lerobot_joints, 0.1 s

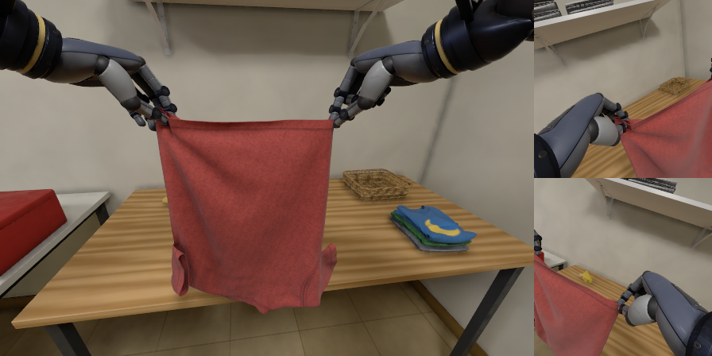R joints 119 51 -64 107 88 -78 59, 485 -136 483, 29 42 -86, 92 13 38, 0, tips 13 45 122, 17 53 124, 6 45 63, -10 43 56, -22 41 51. L joints 118 51 -63 107 88 -79 59, 486 136 482, 30 -42 -86, -92 13 -38, 0, tips 15 -52 119, 24 -57 125, 3 -58 125, -13 -52 122, -28 -54 110. Torso joints 591. Base. Head -3 24. Camera 139 -6 537, 91 -5 -41, -5 -100 0
{"right_j1.pos": 119.3, "right_j2.pos": 50.9, "right_j3.pos": -63.9, "right_j4.pos": 106.8, "right_j5.pos": 88.3, "right_j6.pos": -77.9, "right_j7.pos": 59.2, "right_grip.pos": 0, "right_thumb_x.pos": 13.0, "right_thumb_y.pos": 45.2, "right_thumb_z.pos": 121.7, "right_index_x.pos": 17.1, "right_index_y.pos": 52.8, "right_index_z.pos": 124.2, "right_middle_x.pos": 6.5, "right_middle_y.pos": 45.2, "right_middle_z.pos": 62.8, "right_ring_x.pos": -10.1, "right_ring_y.pos": 43.3, "right_ring_z.pos": 55.9, "right_little_x.pos": -21.6, "right_little_y.pos": 41.4, "right_little_z.pos": 50.9, "left_j1.pos": 118.4, "left_j2.pos": 50.7, "left_j3.pos": -62.8, "left_j4.pos": 106.7, "left_j5.pos": 87.7, "left_j6.pos": -78.7, "left_j7.pos": 58.9, "left_grip.pos": 0, "left_thumb_x.pos": 14.6, "left_thumb_y.pos": -52.1, "left_thumb_z.pos": 119.0, "left_index_x.pos": 24.1, "left_index_y.pos": -57.1, "left_index_z.pos": 125.3, "left_middle_x.pos": 3.4, "left_middle_y.pos": -58.1, "left_middle_z.pos": 125.3, "left_ring_x.pos": -12.7, "left_ring_y.pos": -51.9, "left_ring_z.pos": 121.8, "left_little_x.pos": -28.0, "left_little_y.pos": -54.3, "left_little_z.pos": 109.6, "t1.pos": 590.8, "forward.pos": 0.0, "left.pos": 0.0, "turn_left.pos": 0.0, "pan.pos": -3.0, "tilt.pos": 24.1}

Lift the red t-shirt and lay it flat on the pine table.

{"right_j1.pos": 119.1, "right_j2.pos": 50.4, "right_j3.pos": -64.2, "right_j4.pos": 106.2, "right_j5.pos": 88.0, "right_j6.pos": -77.7, "right_j7.pos": 59.1, "right_grip.pos": 0, "right_thumb_x.pos": 20.6, "right_thumb_y.pos": 76.5, "right_thumb_z.pos": 103.3, "right_index_x.pos": 23.9, "right_index_y.pos": 18.9, "right_index_z.pos": 102.0, "right_middle_x.pos": 6.4, "right_middle_y.pos": 45.3, "right_middle_z.pos": 62.8, "right_ring_x.pos": -10.3, "right_ring_y.pos": 43.6, "right_ring_z.pos": 55.6, "right_little_x.pos": -20.8, "right_little_y.pos": 40.6, "right_little_z.pos": 51.4, "left_j1.pos": 118.0, "left_j2.pos": 50.9, "left_j3.pos": -62.9, "left_j4.pos": 106.4, "left_j5.pos": 87.7, "left_j6.pos": -78.4, "left_j7.pos": 58.4, "left_grip.pos": 0, "left_thumb_x.pos": 19.7, "left_thumb_y.pos": -75.7, "left_thumb_z.pos": 104.0, "left_index_x.pos": 19.8, "left_index_y.pos": -36.6, "left_index_z.pos": 115.0, "left_middle_x.pos": 4.6, "left_middle_y.pos": -46.3, "left_middle_z.pos": 119.4, "left_ring_x.pos": -12.7, "left_ring_y.pos": -51.8, "left_ring_z.pos": 121.8, "left_little_x.pos": -28.0, "left_little_y.pos": -54.3, "left_little_z.pos": 109.6, "t1.pos": 590.9, "forward.pos": -24.8, "left.pos": 0.5, "turn_left.pos": -2.6, "pan.pos": -3.0, "tilt.pos": 24.2}
